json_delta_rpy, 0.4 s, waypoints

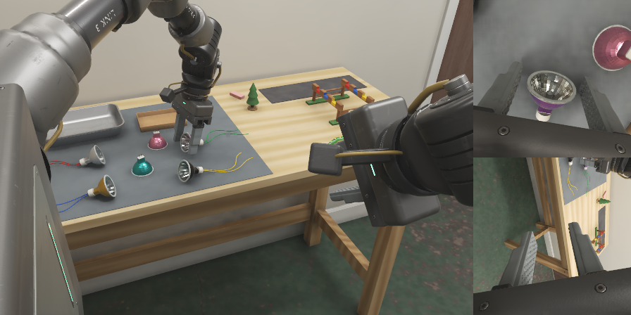R 431 130 293, 0 75 -66, -6 66 75, 36. L 393 683 22, -25 -6 -97, -22 98 0, 64. Camera 176 -202 584, 31 77 -55, 93 -36 1

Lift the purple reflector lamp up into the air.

{"right": {"position": {"x": 0.1, "y": 0.0, "z": 0.0}}, "left": {"position": {"x": -0.5, "y": -0.1, "z": -0.2}, "grip": 0.36}}
